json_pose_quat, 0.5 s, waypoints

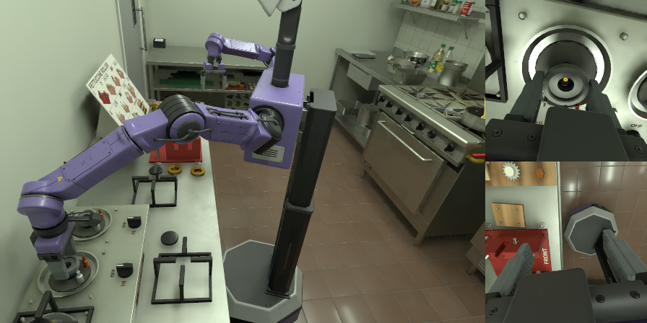R 387 -349 247, 0 0 -100, -87 -50 0, 94. L 477 651 111, 0 0 -100, 34 -94 0, 57. Base. Camera 8 1049 771, 11 -83 -55, -98 -19 9
{"right": {"position": [0.387, -0.349, 0.247], "rotation": [0.002, -0.866, 0.500, 0.000], "gripper": 0.094}, "left": {"position": [0.477, 0.651, 0.111], "rotation": [0.001, -0.985, -0.173, 0.001], "gripper": 0.057}, "base": [0.000, 0.000, 0.000]}

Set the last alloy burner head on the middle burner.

{"right": {"position": [0.386, -0.350, 0.247]}, "left": {"position": [0.476, 0.651, 0.109], "rotation": [-0.001, -0.985, -0.173, 0.000], "gripper": 0.046}}
